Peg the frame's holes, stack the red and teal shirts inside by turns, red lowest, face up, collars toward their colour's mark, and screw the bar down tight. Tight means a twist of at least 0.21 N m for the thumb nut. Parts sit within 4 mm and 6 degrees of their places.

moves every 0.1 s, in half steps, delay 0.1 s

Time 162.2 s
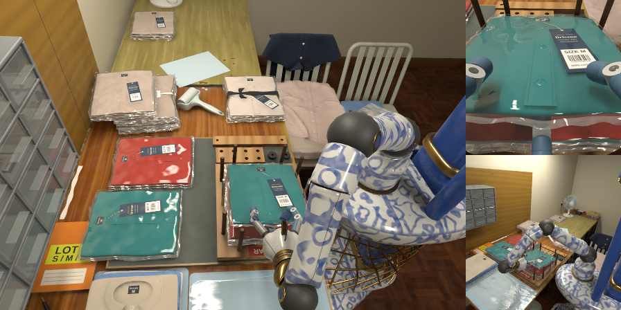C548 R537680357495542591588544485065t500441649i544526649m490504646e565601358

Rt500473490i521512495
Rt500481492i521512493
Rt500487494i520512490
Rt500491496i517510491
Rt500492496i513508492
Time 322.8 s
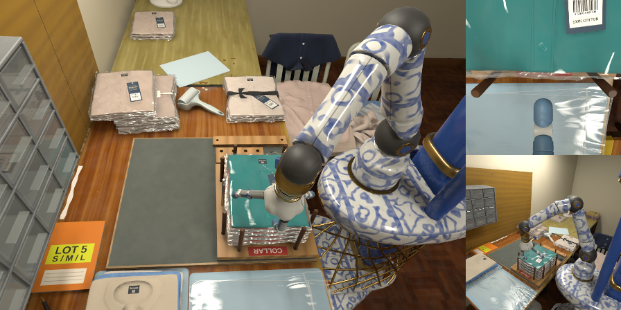C548 R536667351498599514589508455139t500389626i598556627m493504644e586567394

R492474586496524499500t500537517i466481516
R491482613496532499500t500525507i480489506e542480544
R489496623496536501500t500514501i487493501e532486553
R488502627497536501500t500510500i489493500m497502499e525492557
R489500630497536501500t500510500i490494500e522496554
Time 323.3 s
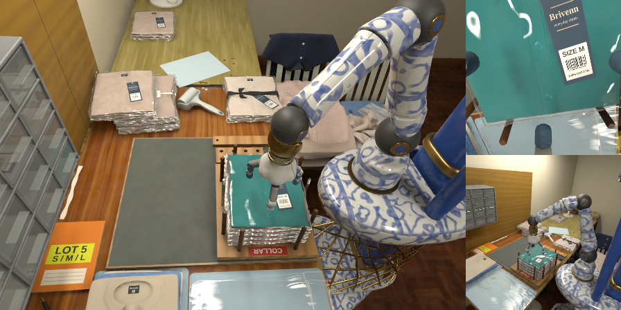C548 R535663373501599510576505436106t500432647i560535647m461523647e596563404

R487500629496538501500t500511500i489494500e521498550
R487502629496538501500t500511500i489494500e517500544
R489502630497536501500t500510500i490494500e514504541
R489502630497536501500t500508500i495497500e510504539
R489502630497536503500t500499500i496497500m504498500e503508546
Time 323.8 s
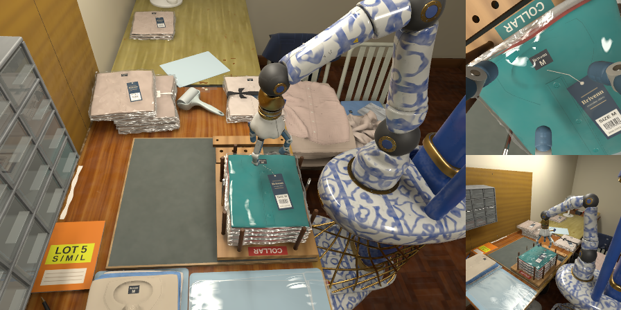C548 R532664408503600505550503413083t500448646i544525646m459523646e601563417

R487502629499536504500t500509499i483490497m515491497e503514565
R487502629499536504500t500503500i496498500m503498500e505524584
R489506625499536504500t500502500i503502500m495503500e507534597
R492528609499532502500i508505501m491505501e503544596
R492554584499524502500e492544578
